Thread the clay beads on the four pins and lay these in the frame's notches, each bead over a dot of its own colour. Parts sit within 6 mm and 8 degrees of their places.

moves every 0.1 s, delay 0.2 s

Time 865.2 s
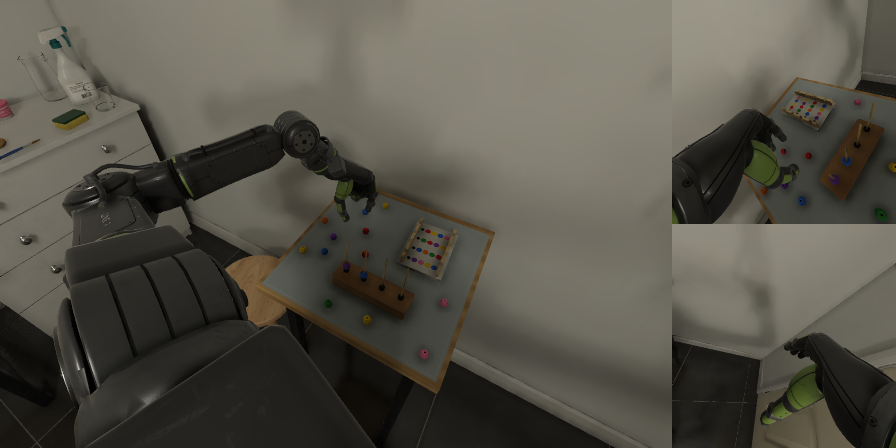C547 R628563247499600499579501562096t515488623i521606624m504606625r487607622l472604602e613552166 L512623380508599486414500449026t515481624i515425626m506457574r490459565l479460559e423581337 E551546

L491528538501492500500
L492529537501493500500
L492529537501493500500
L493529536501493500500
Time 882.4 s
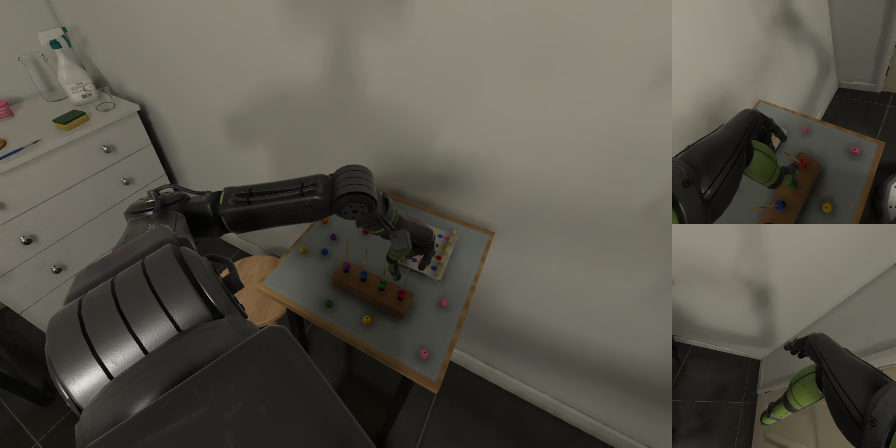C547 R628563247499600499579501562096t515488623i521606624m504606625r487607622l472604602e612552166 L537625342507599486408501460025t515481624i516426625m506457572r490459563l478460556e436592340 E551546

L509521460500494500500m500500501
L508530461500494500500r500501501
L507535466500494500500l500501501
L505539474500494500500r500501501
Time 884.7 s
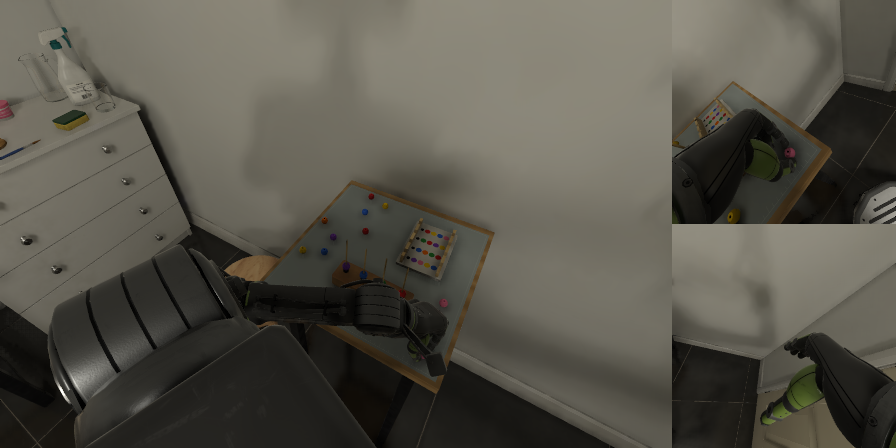C547 R628563247499600499579501562096t515488623i521606624m504606625r487607622l472604602e612552166 L544658317508599487417500445008t516470625i516438626m506457574r490460566l479461559e443617321 E551546

Lt500494498i501507498m500500499r500500499l500500499
Lt500491497i501510497m500500497r500500497l500500497
Lt500490497i501510497
Lt501494498i501506498m500500497r500500497l501500497
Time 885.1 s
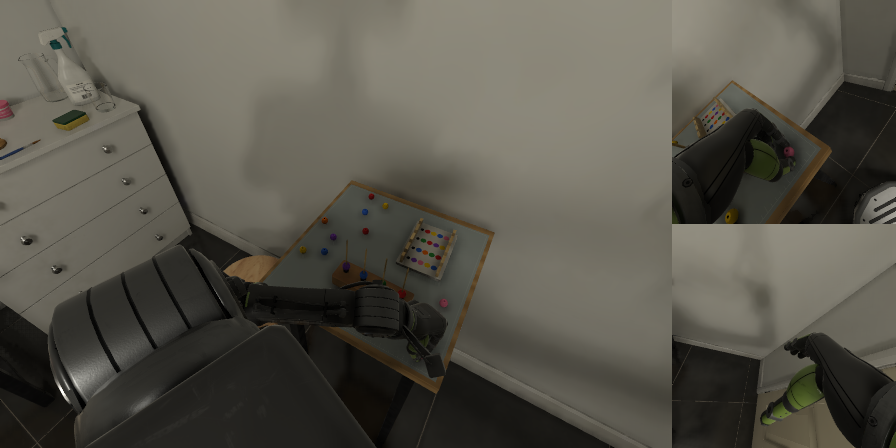C547 R628563247499600499579501562096t515488623i521606624m504606625r487607622l472604602e612552166 L544658317508599487417500445005t515469624i516441625m506456573r490460564l479461558e443617321 E551546

Lt501497499i501503499m500500497r500500497l501499498
Lm500500497l500499498
L500498500m500500497r499499498
L500490500
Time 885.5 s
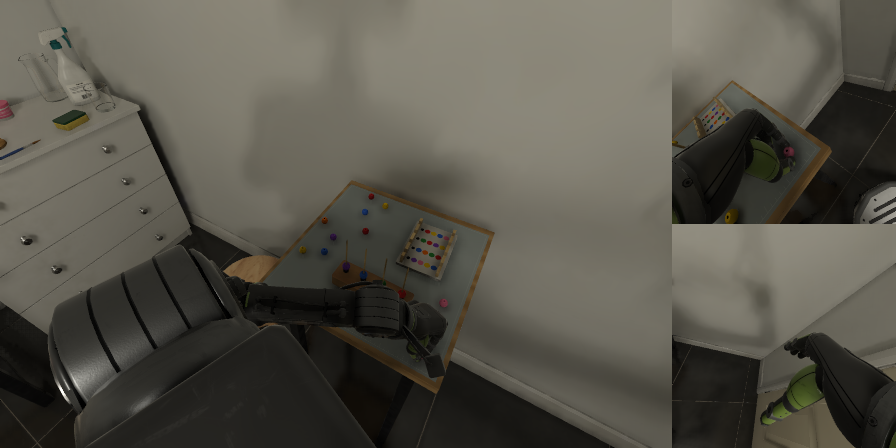C547 R628563247499600499579501562096t515488623i521606624m504606625r487607622l472604602e612552166 L544658317509599487417500445006t516469624i516440625m506456569r491460561l479460555e443617321 E551546

L499479500
L497467502500499500500
L495458505500497500500
L491455509500495500500
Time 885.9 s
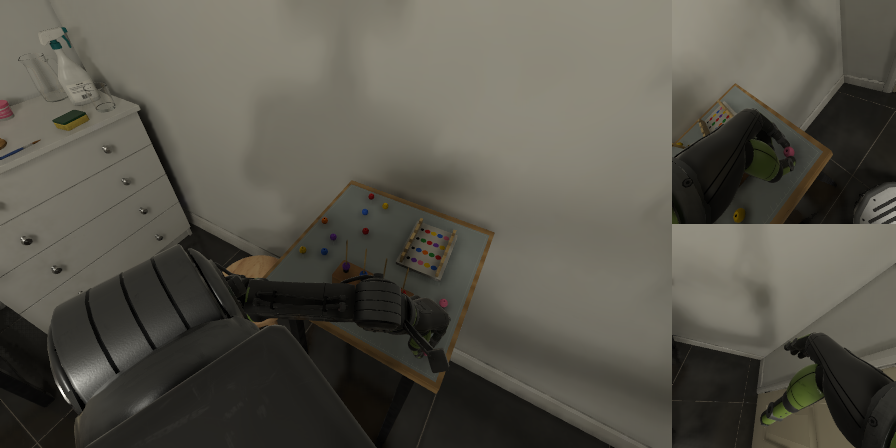C547 R628563247499600499579501562096t515488623i521606624m504606625r487607622l472604602e612552166 L544650318509599487417500444006t516469624i516440625m506456567r490459560l479460554e444616324 E551546

L487456514500494500500t500495499i500505498r500499499
L482461520500494500500t500494499i500506498m500500499l500499499
L478466525500493500500t501493498i501507498m500499498r500499498l500499498
L474471530500493500500i501505499m500500497r500499498
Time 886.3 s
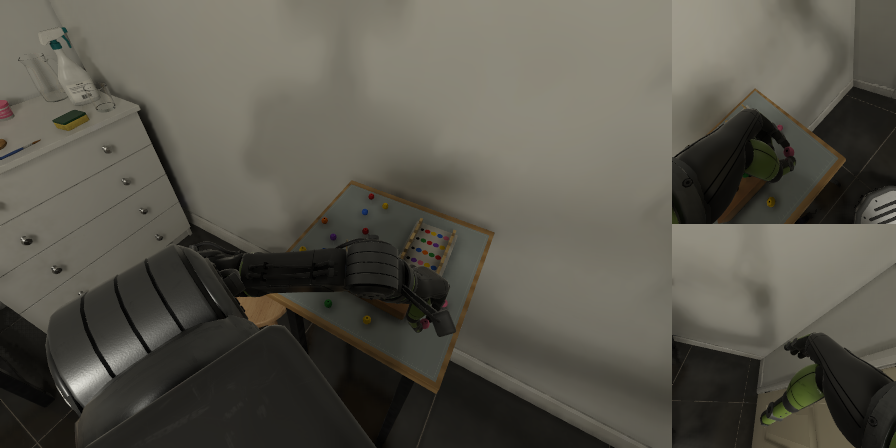C547 R628563247499600499579501562096t515488623i521606624m504606625r487607622l472604602e612552166 L538631324510599488422500437006t515469624i516441625m506456567r490459559l478459554e443610330 E551546

L471477532500493501500t501495499i501504499m500500498
L469482535500492501500t500497500i500504499
L468487536500492500500m500500501r500500501l501500501e464470495
L467492537500493500500m500500502e467482486
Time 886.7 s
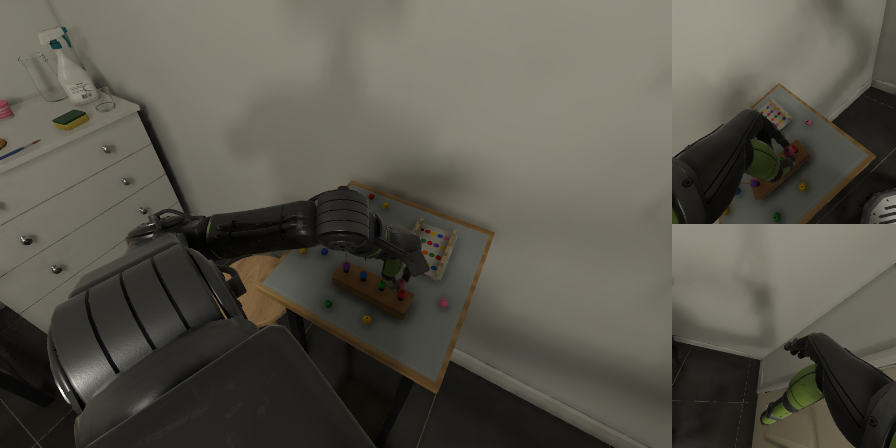C547 R628563247499600499579501562096t515488623i521606624m504606625r487607622l472604602e612552166 L527621338511599489430500429006t516469624i516440625m506456564r490458557l478459552e431596334 E551546

L468495537501494500500t501494499i501505499
L469498537501494500500l500501501
L470500535501494500500i501506498
L476502527500496500500
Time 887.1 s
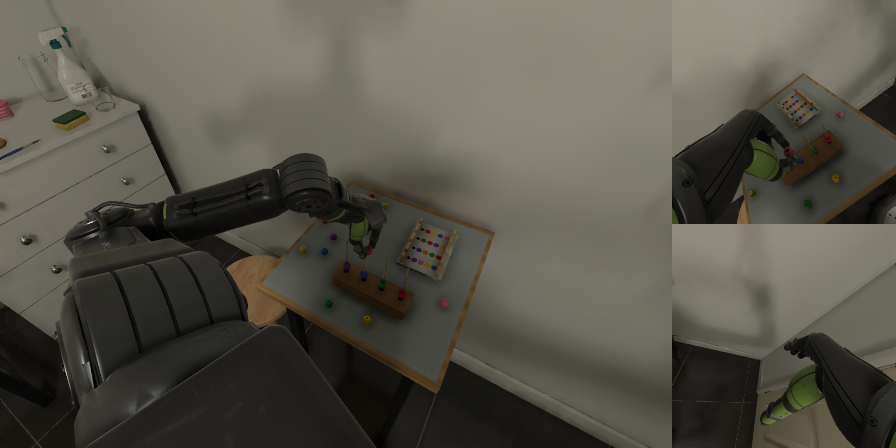C547 R628563247499600499579501562096t515488623i521606624m504606625r487607622l472604602e613552166 L513619355512599490437500422006t516468624i516440626m507456566r490458559l479459553e419592327 E551546

L484503518500498500500t500496499
L492502509t500496499i500504499r500500501
L497500502501499500500m500500501r500501501
hold
